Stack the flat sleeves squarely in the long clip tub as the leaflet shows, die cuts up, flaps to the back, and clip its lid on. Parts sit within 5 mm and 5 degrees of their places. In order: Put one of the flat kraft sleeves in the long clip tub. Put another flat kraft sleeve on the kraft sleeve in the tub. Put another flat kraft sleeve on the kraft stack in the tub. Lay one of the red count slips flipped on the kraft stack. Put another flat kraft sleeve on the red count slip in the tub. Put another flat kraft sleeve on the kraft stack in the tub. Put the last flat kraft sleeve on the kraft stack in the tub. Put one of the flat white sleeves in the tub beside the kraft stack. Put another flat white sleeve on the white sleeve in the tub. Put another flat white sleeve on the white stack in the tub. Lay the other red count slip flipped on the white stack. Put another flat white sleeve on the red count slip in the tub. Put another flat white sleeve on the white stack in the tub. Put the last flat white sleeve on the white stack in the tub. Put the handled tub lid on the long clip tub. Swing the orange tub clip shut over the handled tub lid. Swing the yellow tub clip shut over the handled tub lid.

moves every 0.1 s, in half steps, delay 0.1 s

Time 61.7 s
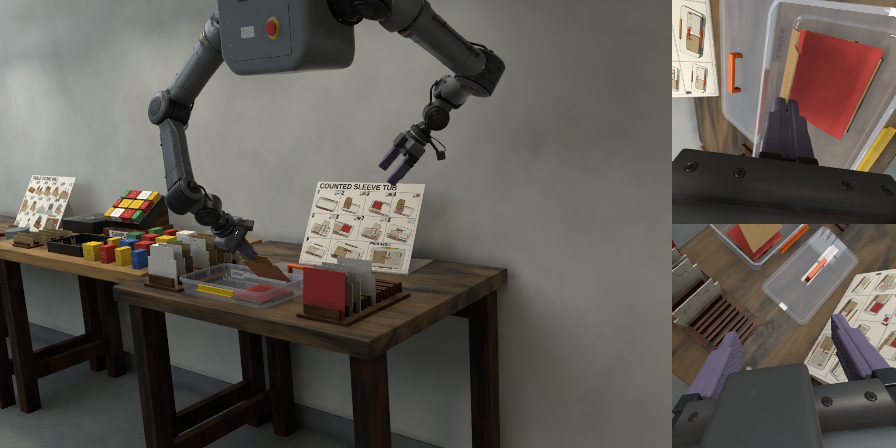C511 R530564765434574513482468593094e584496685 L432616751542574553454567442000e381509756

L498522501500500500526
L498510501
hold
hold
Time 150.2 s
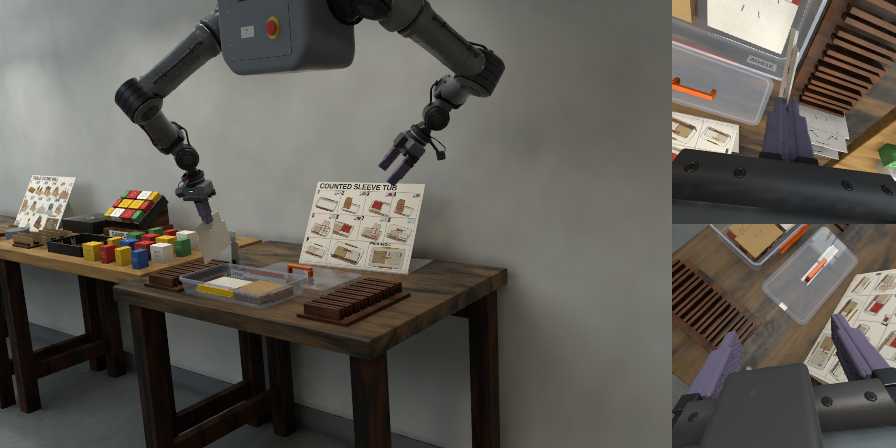C511 R530564765434574512482468593094e584496685 L392597797518596523417502556000e372499713

L535504444542590515500
L532512448545588518500
L529518451546586521500e513482455
L516526462548582525500e517498466
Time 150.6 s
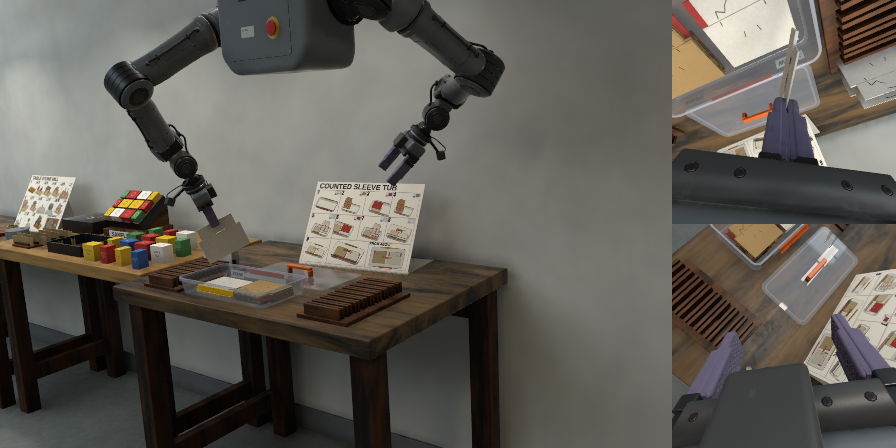C511 R530564765434574512482468593094e584496685 L400597785529589536473471592000e371490701

L502534471550580526500e512506485
L492540479548570525500e516520492
L490542484541554519500e517526500
L494534489528532511500
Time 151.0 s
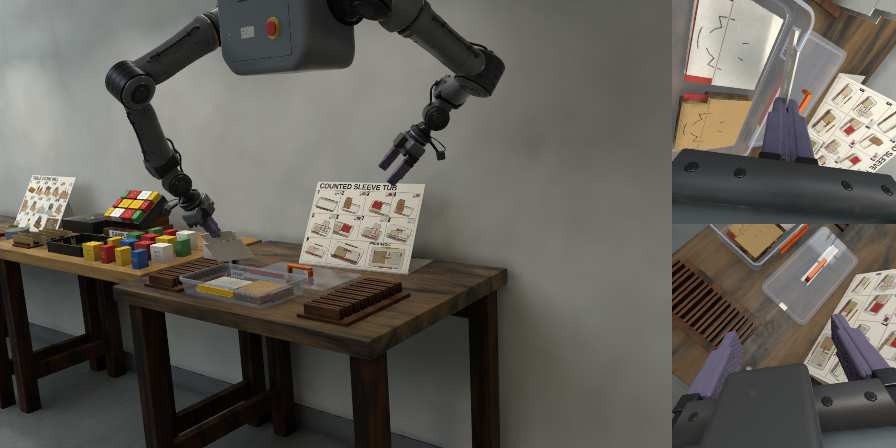C511 R529564765434574513482468593094e584497685 L401605778537580548533441573000e375491696

L494520496517514505500
L497508499
L499502498
hold
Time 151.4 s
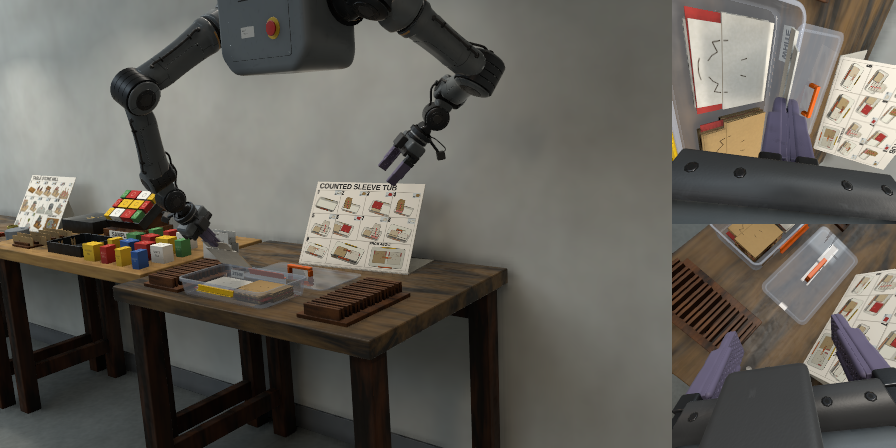C511 R530564765434574513482468593094e584496685 L400610776542574553546433558000e376494697

hold
L499520498
L497538499
L499544498
L497540497498500501500
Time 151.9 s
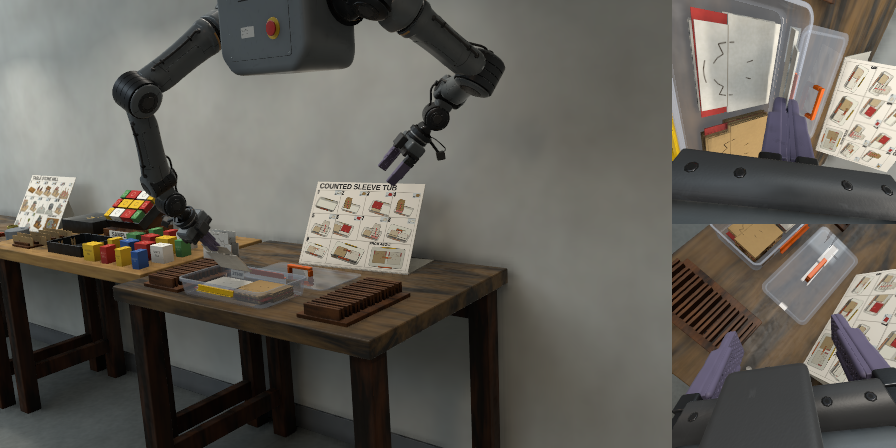C511 R530564765434574513482468593094e584496685 L400614776541574553546433558000e377497699

L499532498
L498520501500500500526
L498510501
L500504500
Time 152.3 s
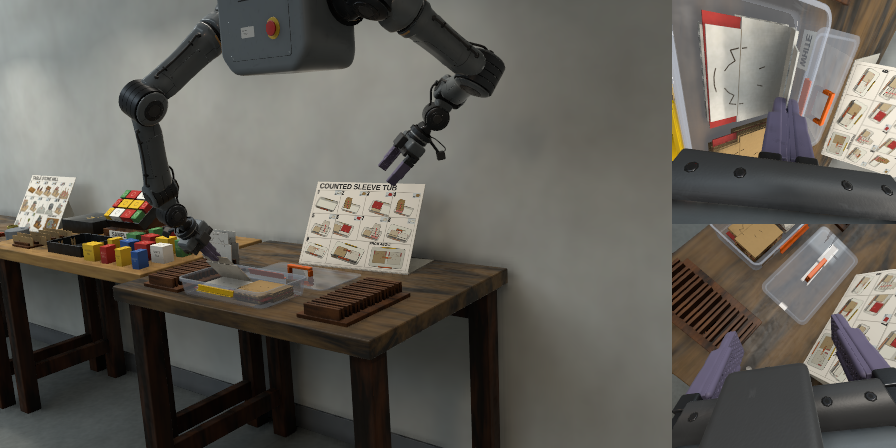C511 R530564765434574513482468593094e584496685 L399621776542574552546433558000e379502703

hold
hold
hold
hold
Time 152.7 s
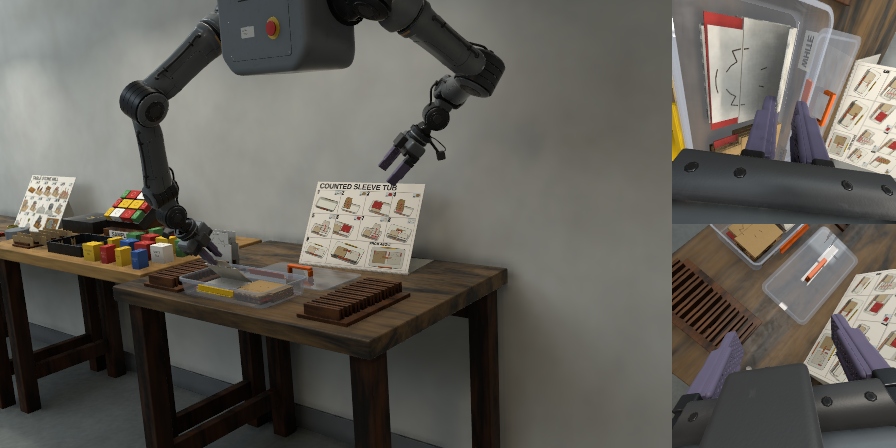C511 R530564765434574513482468593094e584496685 L399621776541574552546433558026e379502703

hold
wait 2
L488522485
L477544472498500501500
L480550473493500505500
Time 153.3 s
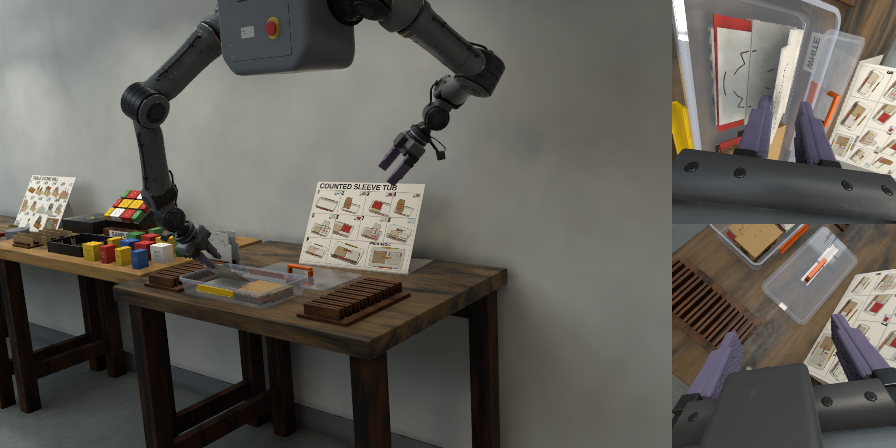C511 R530564765434574513482468593094e584496685 L398625774541575552546433558026e379503704

L485546482487500511500
L492542490478500516500
L496540495472500523500
L497532499469500526500
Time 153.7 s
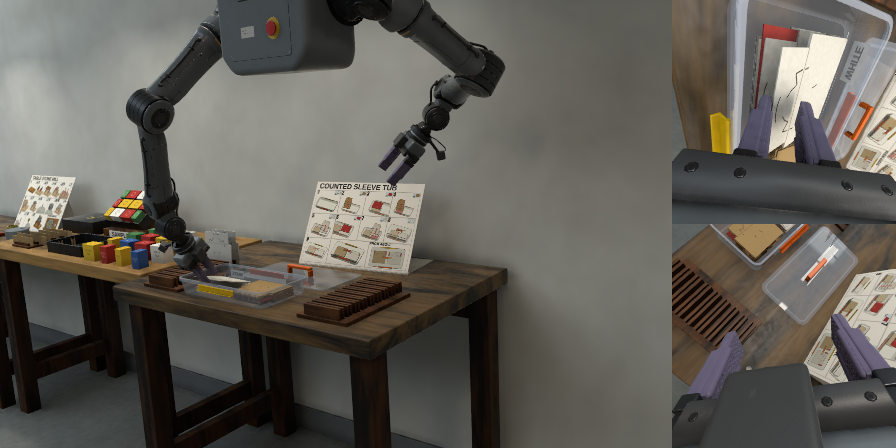C511 R530564765434574513482468593094e584496685 L395635770534584542552446566026e381507709

L499520498468500524500
L496492495480500514500
L491464493491500505496e484474480
L489448506494500507500
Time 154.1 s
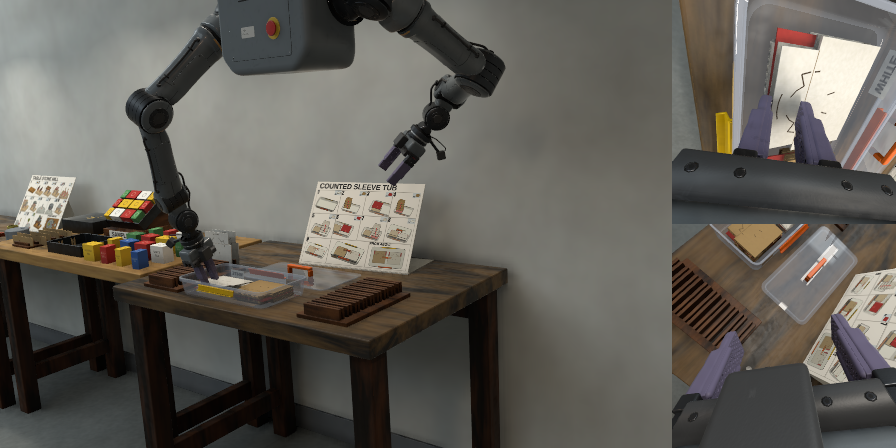C511 R530564765434574513483468593094e584496685 L394636769521594526558466574026e379507712

L496442536490500508500
L496442576486500509506
L491444603484500510500
L490446619486500509500
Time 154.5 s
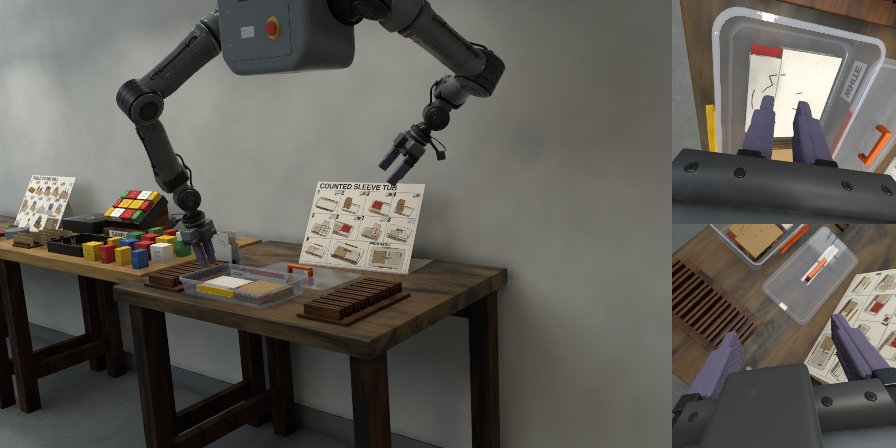C511 R530564765434574513483468593094e584496685 L393624780515597519560476576022e373501714

L490446623486498509500
L490448623484498510500
L491450625485500512500e510506624
L489464626487500511500
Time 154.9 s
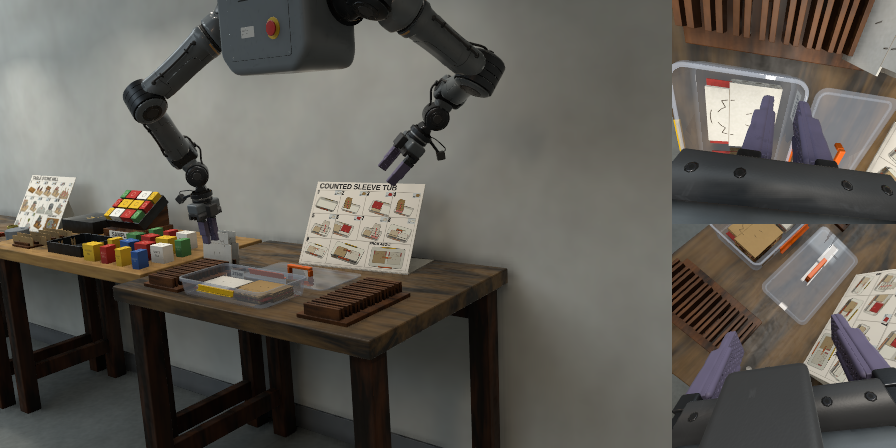C511 R530564765434574513483468593094e584496685 L390612807507599508561489579022e370501737

L489480621486500509500
L492490612486500509500
L494496600488500509500
L493498579492498507500e560488606
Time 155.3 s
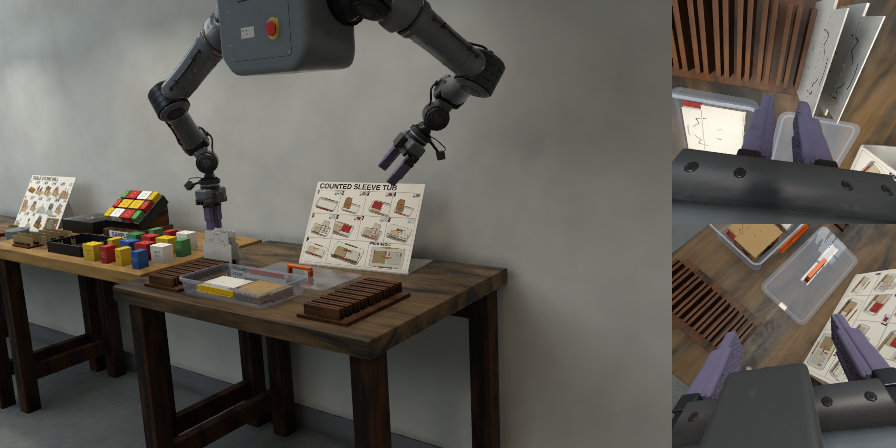C511 R530564765434574513483468593094e584497685 L389608833500600499561501579022e379502767

L492498558494498507500
L493498534
hold
hold
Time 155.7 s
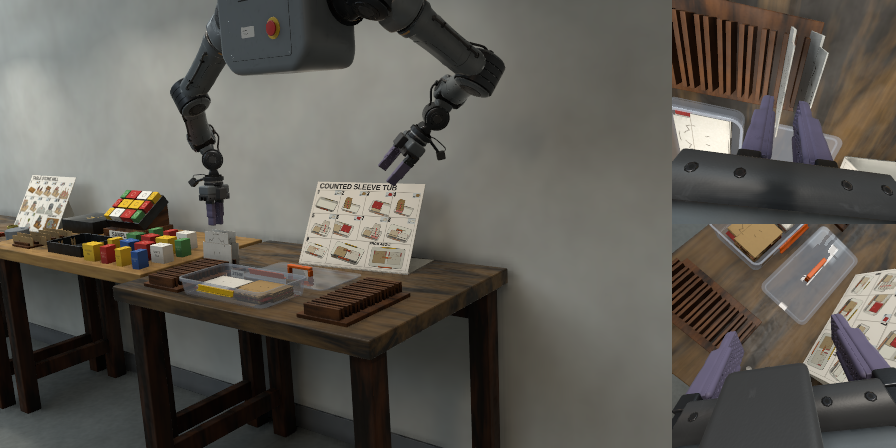C511 R530564765434574513483468593094e584496685 L387607844497600495560506580022e390500784

hold
L500504500
L500520500
L500538500501502502500
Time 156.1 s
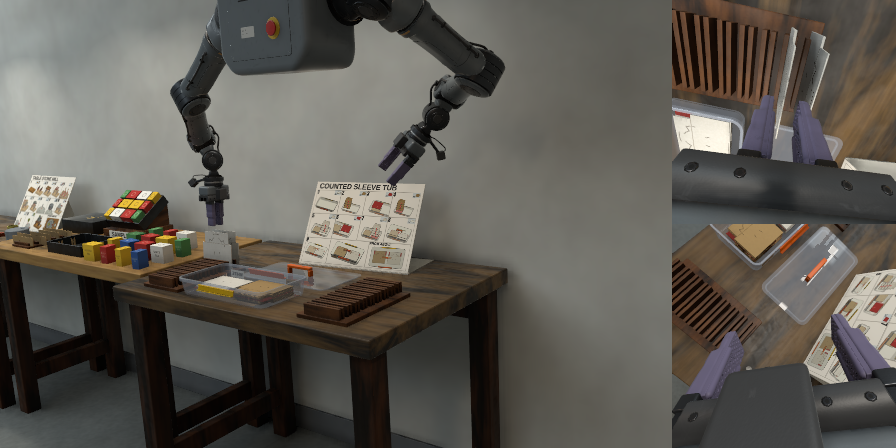C511 R530564765434574513482468593094e584496685 L387608844497600495560506580022e390500784

L502542499
L501536497
L497520499
L498506501
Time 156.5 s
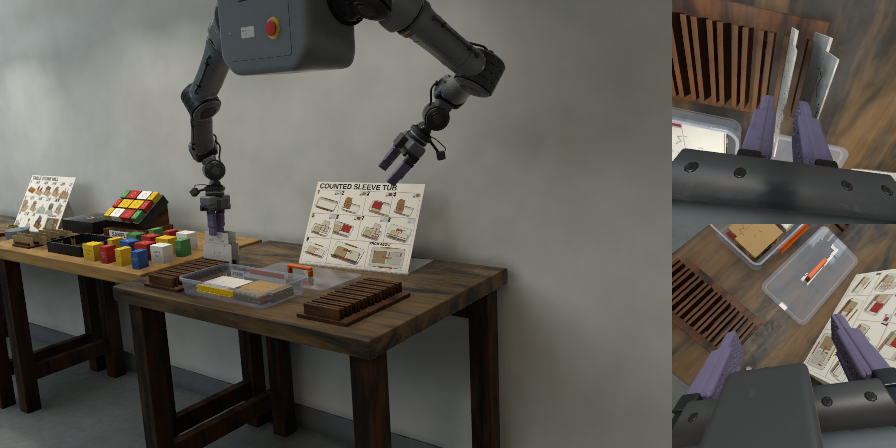C511 R530564765434574513482468593094e584496685 L387616843496600495561507579022e397503787

hold
L500500500500500500478
hold
hold
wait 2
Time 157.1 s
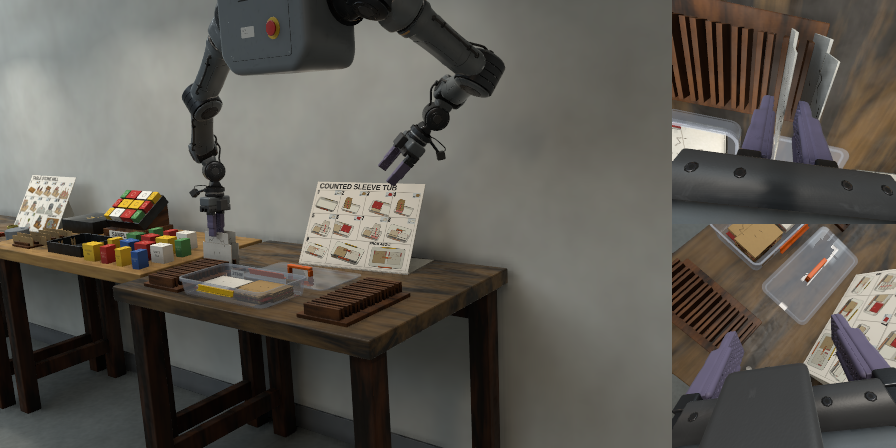C511 R530564765434574513482468593094e584496685 L387617843496600495561506579017e398503787

hold
hold
hold
L501478502500500500500
L503452503
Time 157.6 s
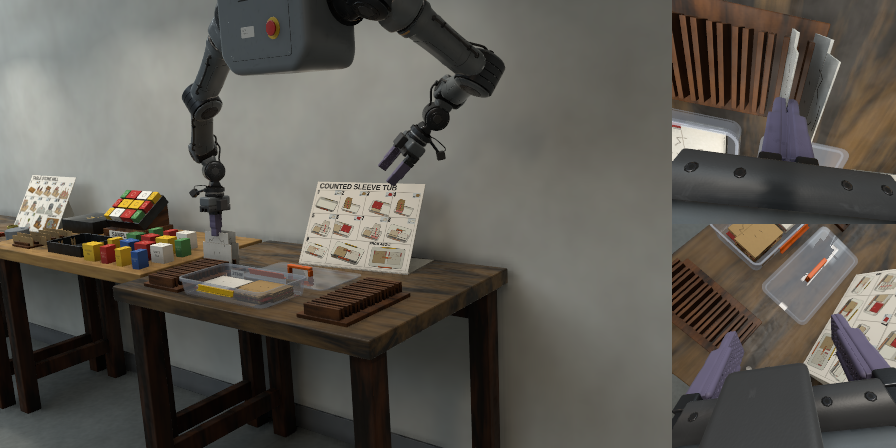C511 R530564765434574513482468593094e584496685 L387617843496600495561507579000e398503787

L508430497502498499500
L517424487501490497500
L524448466507468495500e441494439
L527480447512444491500e450518410
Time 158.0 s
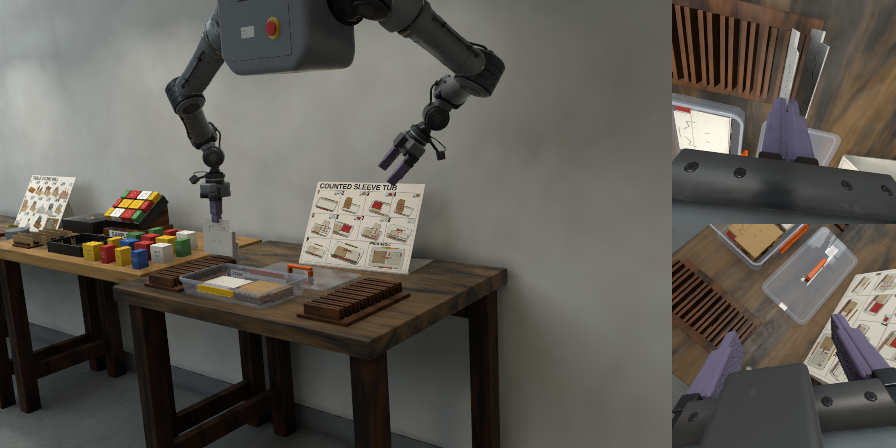C511 R530564765434574513482468593094e584496685 L389603842496600496558506581000e385498781

L524498425512424487500e460532385
L521494424513410483500e474540367
L519492425511404479500
L520492422511404477500
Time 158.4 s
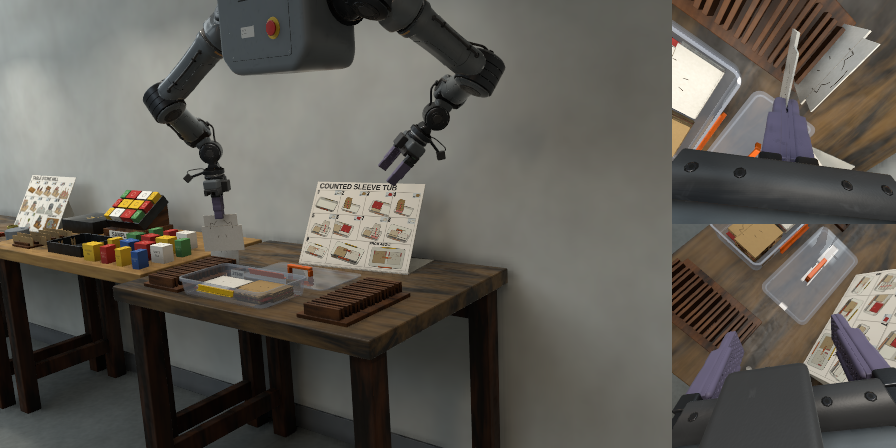C511 R530564765434574513482468593094e584496685 L395599829505600506508494600000e376504757

L520490422507404474500
L522492421505404468500
L523494423502406465500
L522498421500408464500e573528375
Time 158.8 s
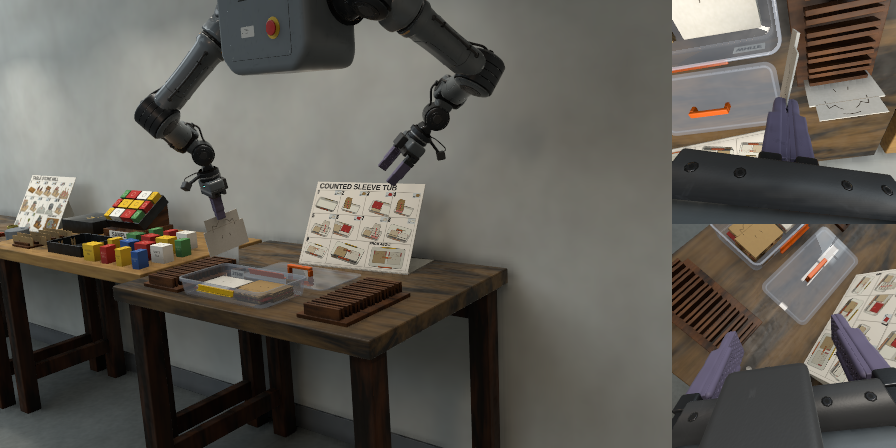C511 R530564765434574512482468593094e584496685 L399596812515597520438494578000e381512726

L523502423498410460500e585524383
L525508425496412455500
L522514426493412453500
L516520432490414450500
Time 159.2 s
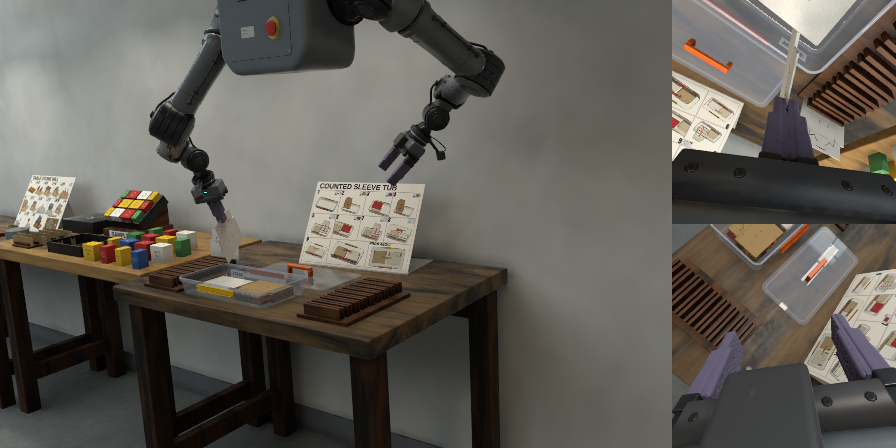C511 R530564765434574512482468593094e584496685 L403596795526591532404520521000e397516701

L502528442487418447500e550498456
L489534453487422447500e509484471
L479540461488434451500e493488488
L477544466490448457500
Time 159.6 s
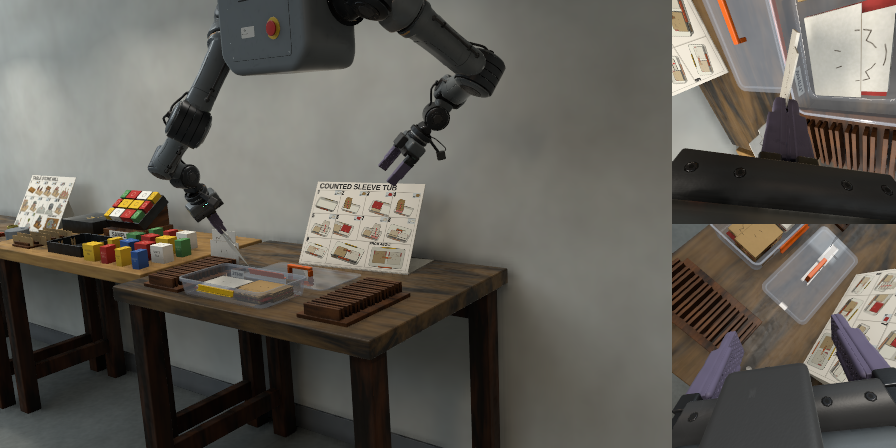C511 R530564765434574513482468593094e584496685 L404602782535582544425554460000e408515690

L484532478498468471500
L489520487501486485500
L493510492
hold
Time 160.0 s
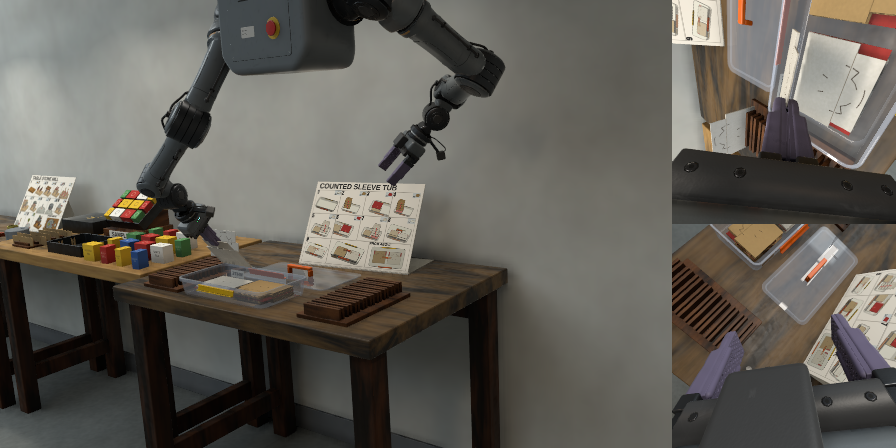C511 R530564765434574513482468593094e584496685 L400609776541575552453566442000e408516691

hold
L500534500
L497562499502500499500
L500552500
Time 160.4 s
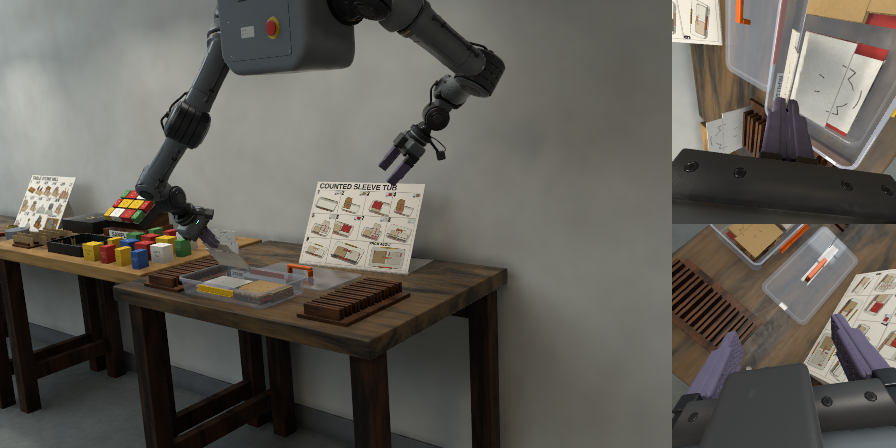C511 R530564765434574513483468593094e584496685 L400613776541575552453566442000e407517693

L498528501500500500526
L500512500
L500502500
hold
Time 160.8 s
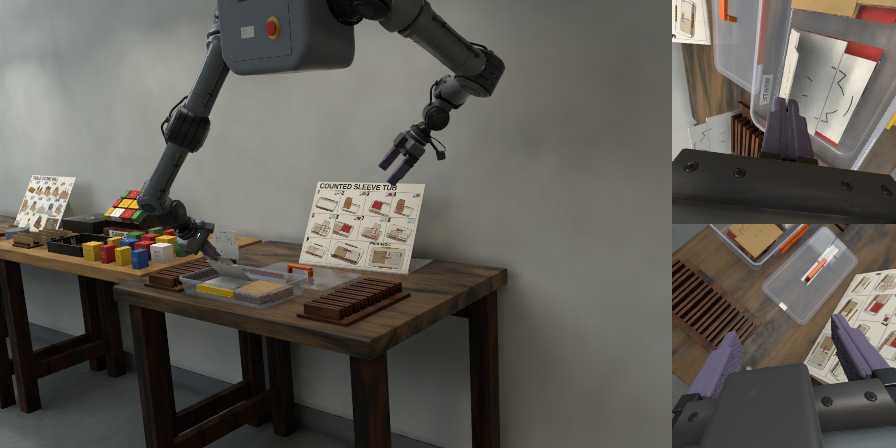C511 R530564765434574513482468593094e584496685 L400620776542574553454567442000e406519698

hold
hold
hold
hold
L488526485
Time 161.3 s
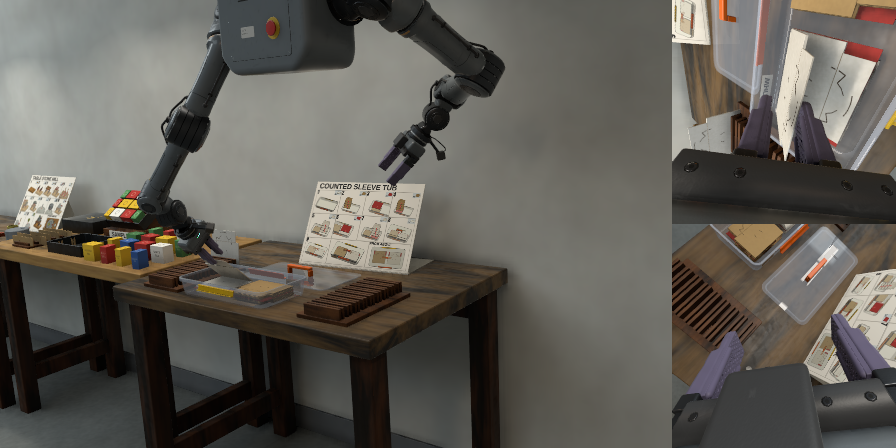C511 R530564765434574513483468593094e584496685 L400620776542574553454567442026e406519697

L476550470498500501500
L477552472493500505500
L485546482487500511500
L492544490479500518500
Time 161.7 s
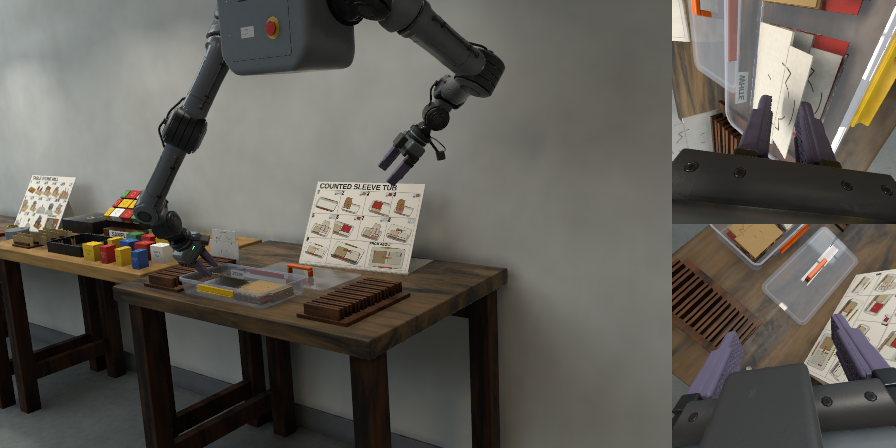C511 R529564765434574513483468593094e584496685 L395630771540577550452564440026e403520702

L496542495470500524500
L499530498468500524500
L500514500470500524500
L495490493480500516500
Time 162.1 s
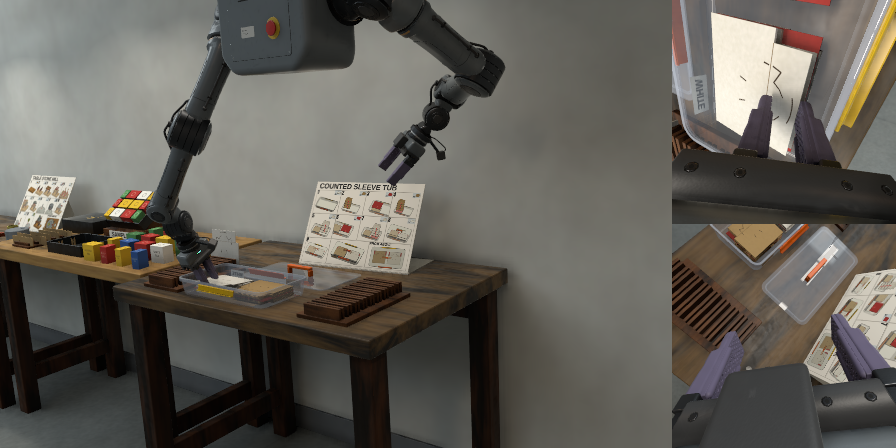C511 R530564765434574513482468593094e584496685 L395637770526591532443541429026e406522703

L492464495492500507496
L493450509494500507500
L497444539490500508500
L499444579486500509500
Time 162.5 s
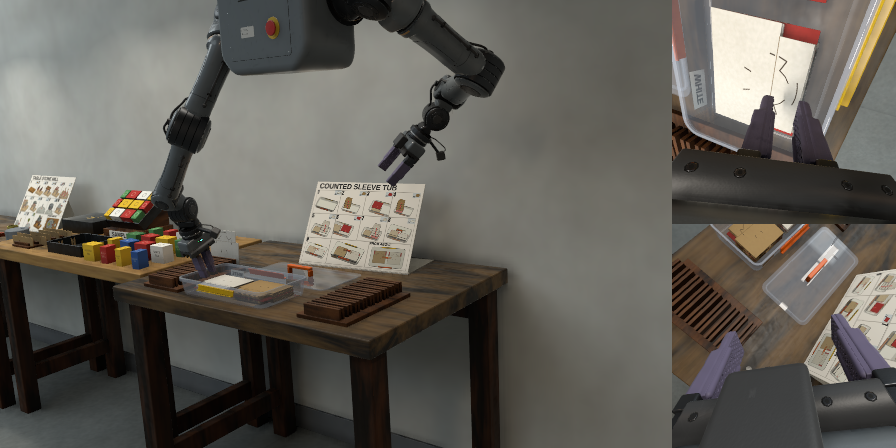C511 R530564765434574512482468593094e584496685 L394629771519595524441531426022e407520698

L497446612486498509500
L497446631487498511500
L498448633487500511500
L499450635486500509500
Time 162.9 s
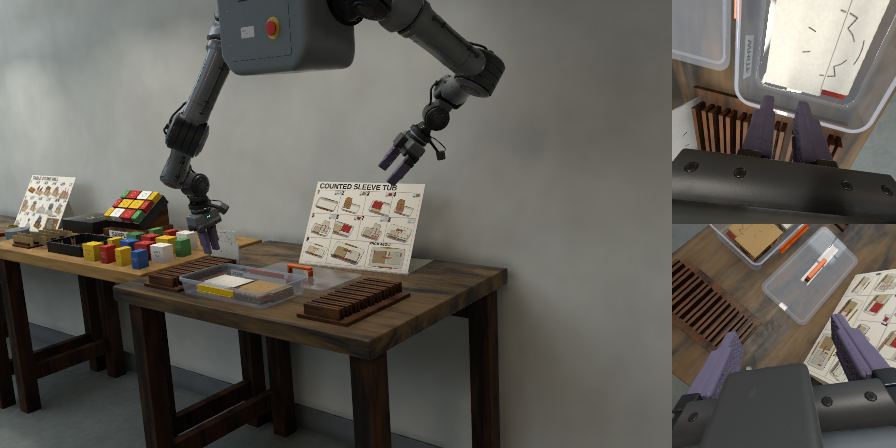C511 R530564765434574513483468593094e584496685 L393617796511598515439518423022e402523712

L499452635484500510500
L499464635485500512500
L499478635487498511500
L499490630486498509500
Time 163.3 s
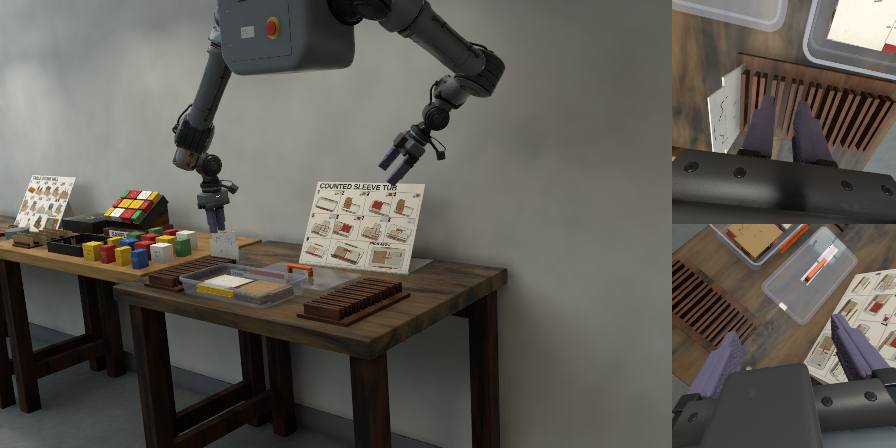C511 R530564765434574513483468593094e584496685 L393609826503600504439505421022e400525744

L499496620488500509500
L498498588492500507500
L498500552494500507500
L499502522
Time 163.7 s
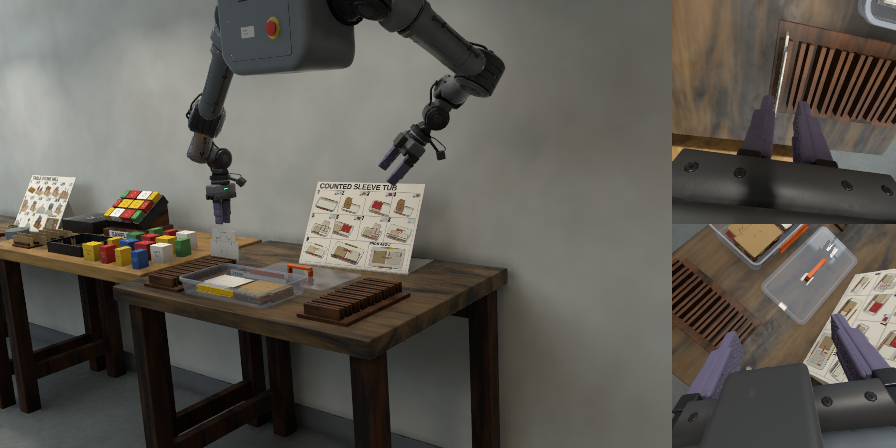C511 R530564765434574513483468593094e584496685 L393607849497600496439495421022e403516775

hold
L499502498
hold
L500504500
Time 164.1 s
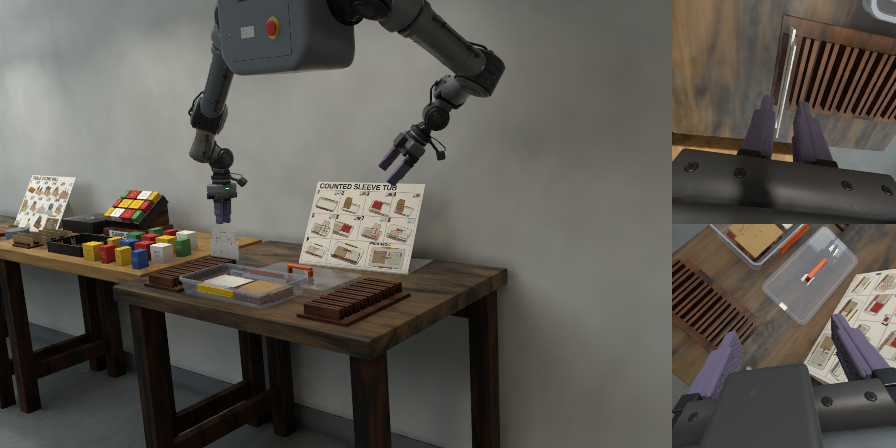C511 R530564765434574513482468593094e584496685 L392607850496600495439494421022e404514779

L499522498
L497540499501498497500
L497542499
L497534499
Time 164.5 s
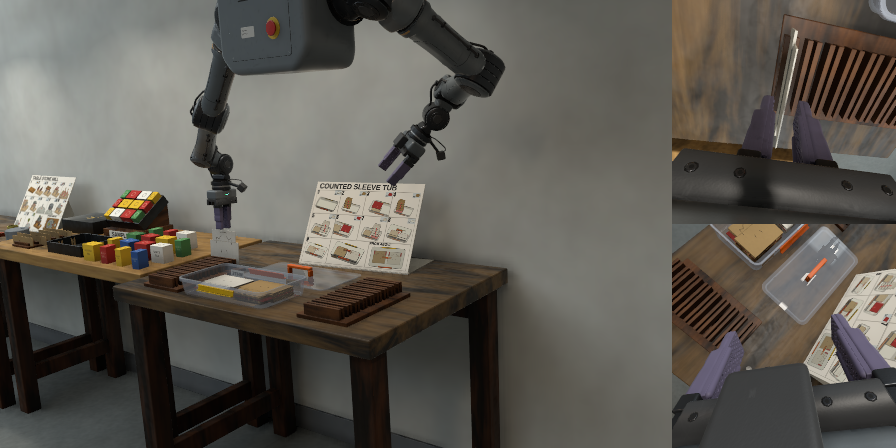C511 R530564765434574513482468593094e584496685 L392613850497600495440495420022e405514780

L499520498501500502500
hold
hold
L500500500500500500478
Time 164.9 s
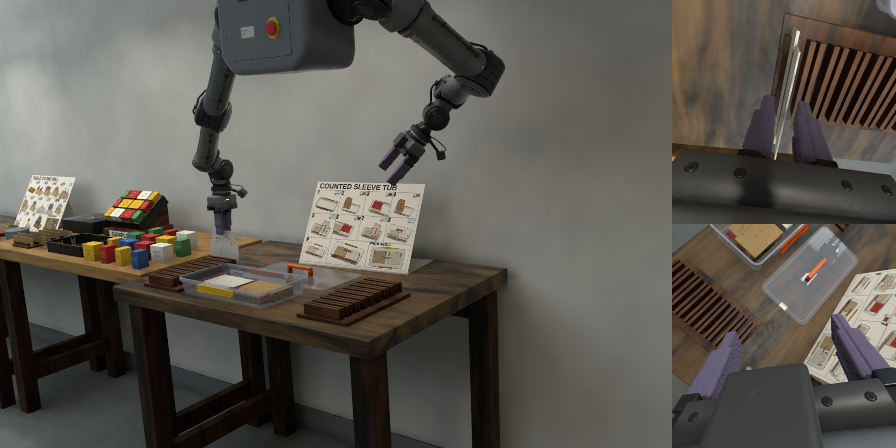C511 R530564765434574513482468593094e584496685 L392617850496600496440494420022e406513782

hold
hold
hold
hold
hold
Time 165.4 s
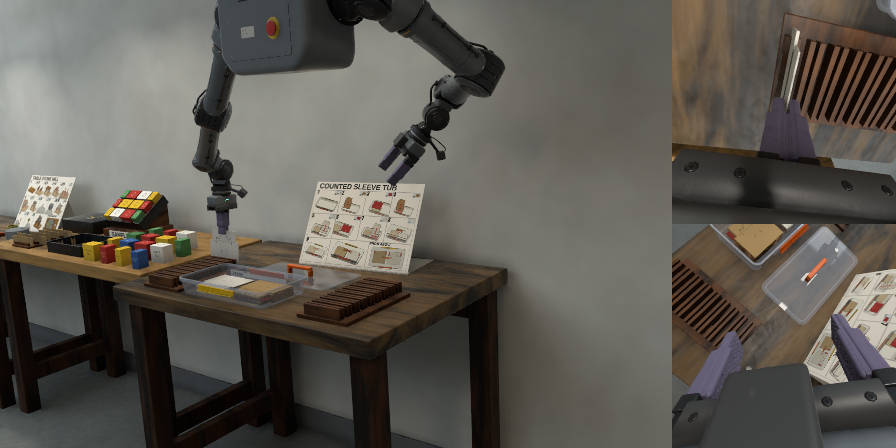C511 R530564765434574513482468593094e584496685 L392617850496600496440494420001e406513782

hold
hold
L503478501
L505452502
L510430498499504498500
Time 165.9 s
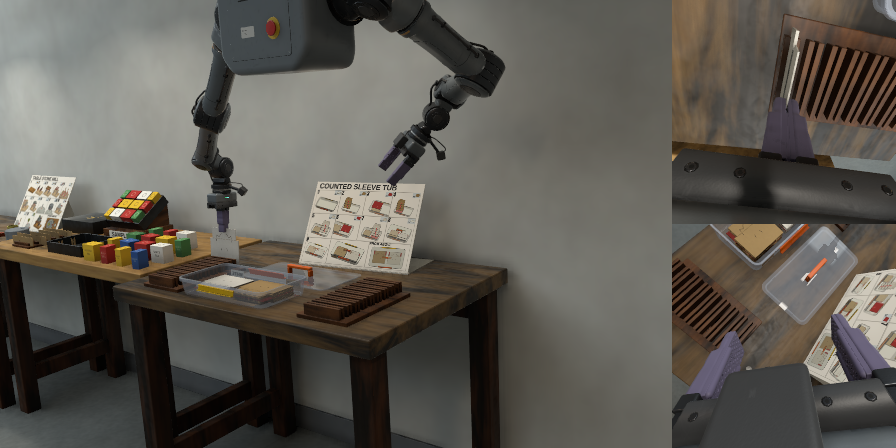C511 R530564765434574513482468593094e584496685 L392613850496600496440494420000e405513781

L515422488501510497500
L517448466506532493500
L521480441509556490500
L518494423514576491500
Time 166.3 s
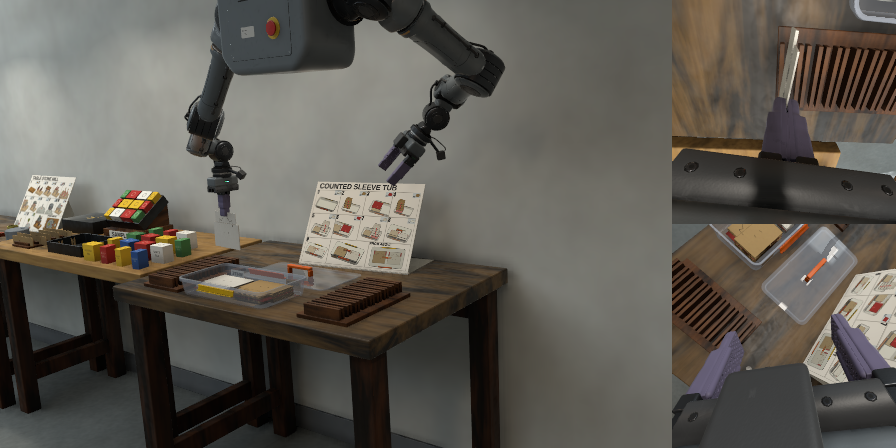C511 R530564765434574513482468593094e584496685 L396601845499600500426499432000e402518772

L516494417518590491500
L515494413521596492500
L518490415524598495500
L518488415527598499500e455478378
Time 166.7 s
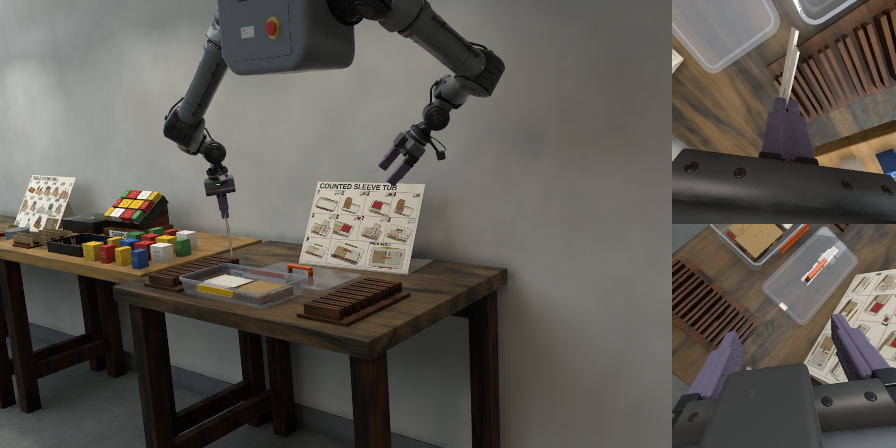C511 R530564765434574512482468593094e584496685 L399599827508599512401509494000e392520748

L518490415530596502500
L518492415534594505500
L516494415535594508500
L516498417538592511500
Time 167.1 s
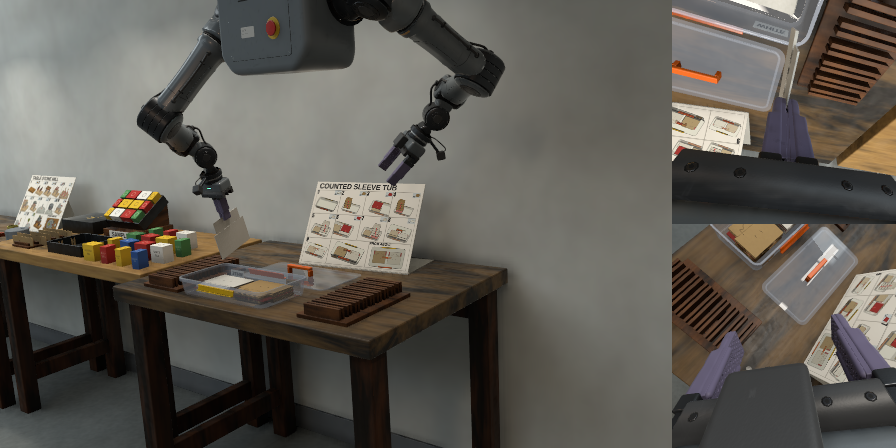C511 R530564765434574512482468593094e584496685 L403597809519595525422499563000e383513722

L516504417542590515500
L513512420543588518500e500452413
L507518425546586521500
L495526436549584523500
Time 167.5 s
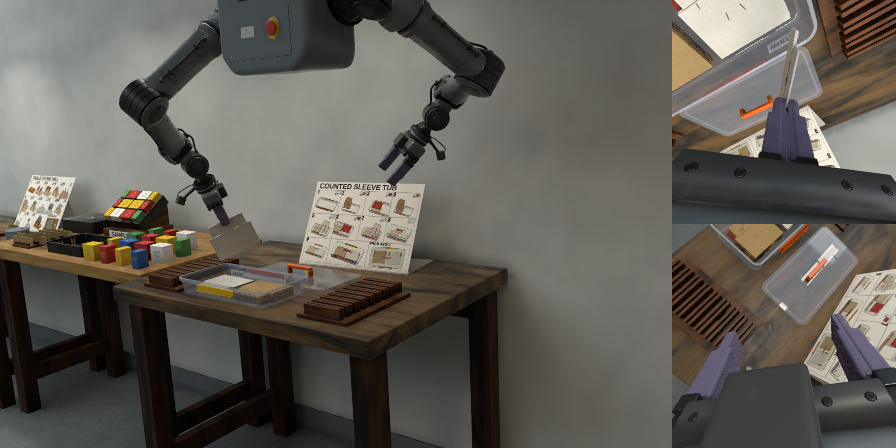C511 R530564765434574512482468593094e584496685 L406598791529588538481467592000e380502701

L482534445550580526500
L475540456548568525500
L473542461541552519500
L479532472528532511500
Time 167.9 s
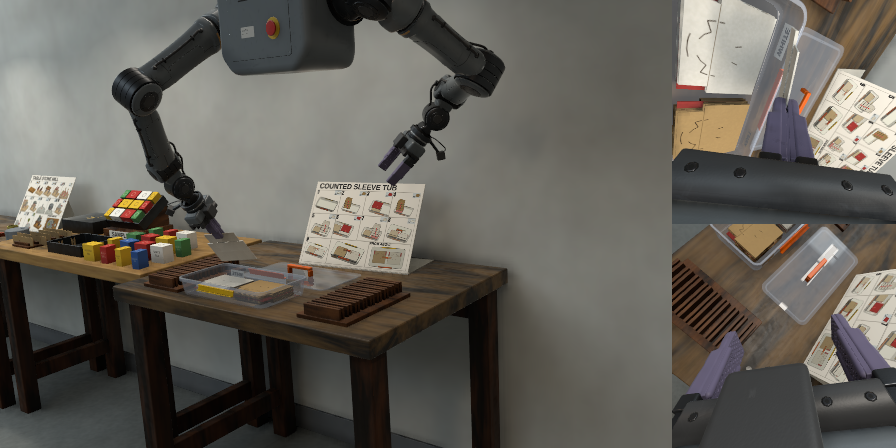C511 R530564765434574513482468593094e584496685 L402606779538578549537438569000e378495695

L487520481515514505500
L495510491506504500500
hold
L499500503500500500500
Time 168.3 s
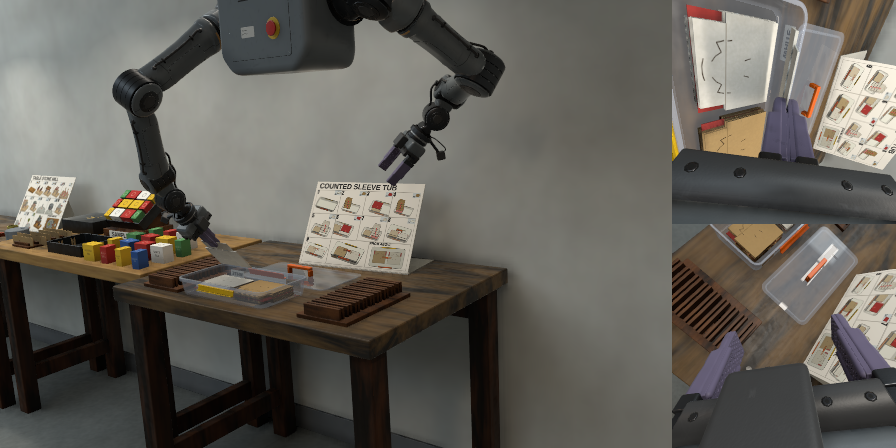C511 R530564765434574513482468593094e584496685 L400610776542574553546433558000e378495696

hold
L500500500
hold
L499518498
L497546499498500501500
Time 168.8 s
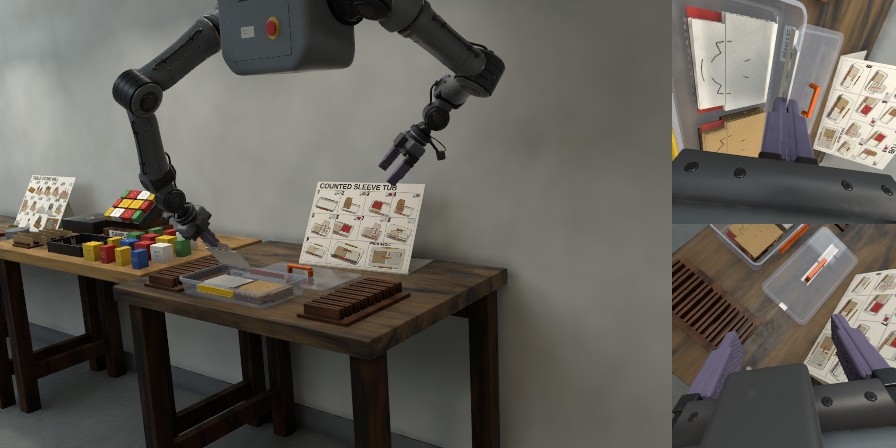C511 R530564765434574513482468593094e584496685 L400610776542574553546433558000e378495696

L500552500
L500536500
L499518498500500500526
hold
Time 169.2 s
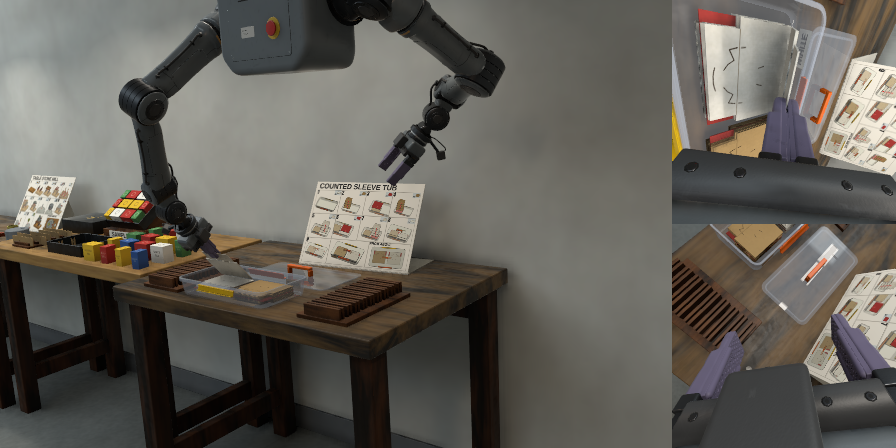C511 R530564765434574513482468593094e584496685 L400619776542574552546433558000e380501701

L498502501
hold
hold
hold
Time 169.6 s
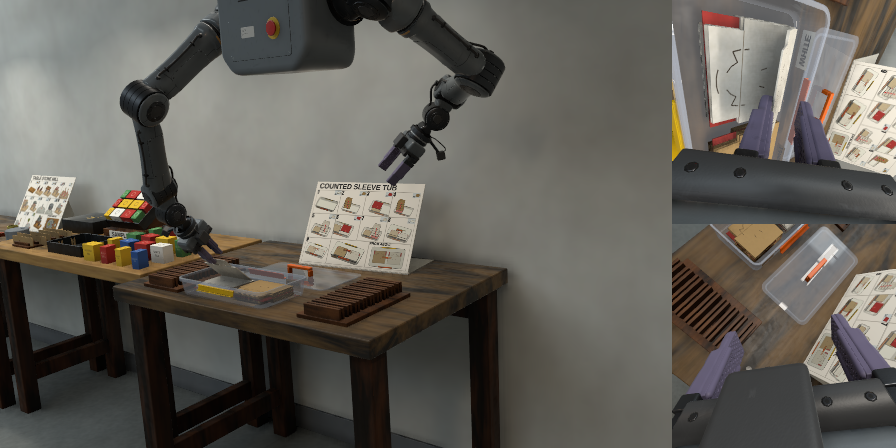C511 R530564765434574513482468593094e584496685 L399620776542574553546433558026e380502701

hold
hold
L488526485
L478552470498500501500
L479554472493500505500
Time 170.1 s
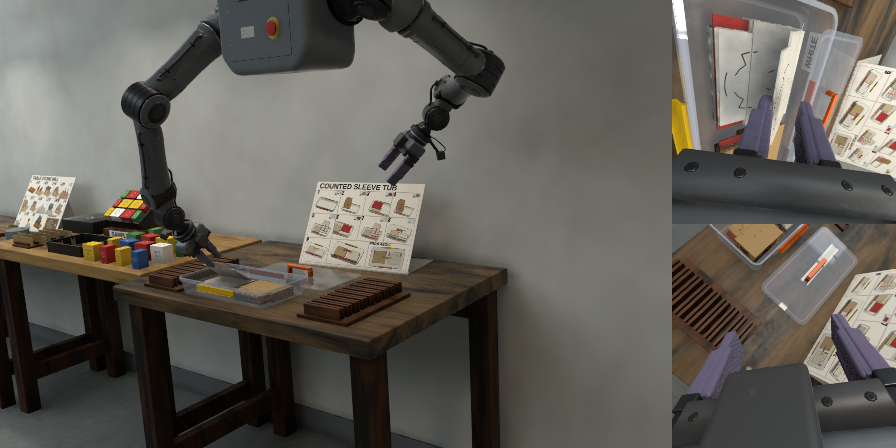C511 R530564765434574513482468593094e584496685 L398624774542574552546433559026e380503702

L485546482487500511500
L490544491479502518500
L496542495472500523500e504512518
L500528500469500526500e501508515
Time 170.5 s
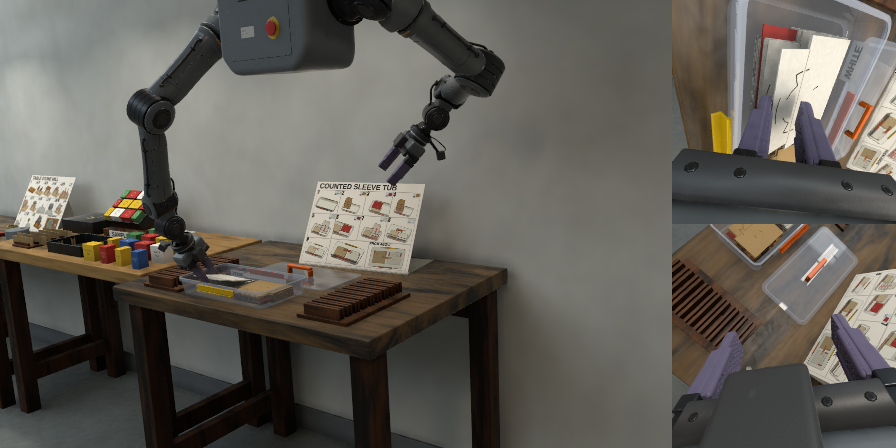C511 R530564765434574513482468593094e584496685 L395634770534584542552446566026e382507707

L500512500468500524500e494500513
L494486496480500516500
L495464491491500505514
L508456497493500505500
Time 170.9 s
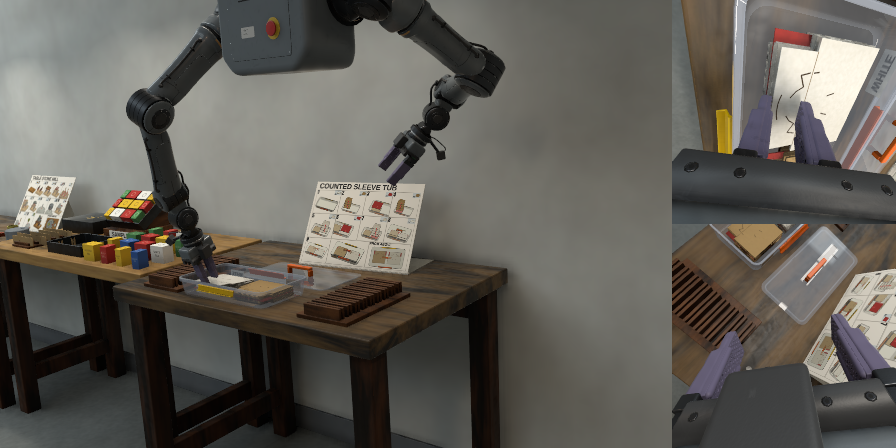C511 R530564765434574513482468593094e584497685 L394634769521594527559466574026e381507709

L532458518492500507500
L566474540490500508500
L588492555488500509500
L603500564488500509500e531552550
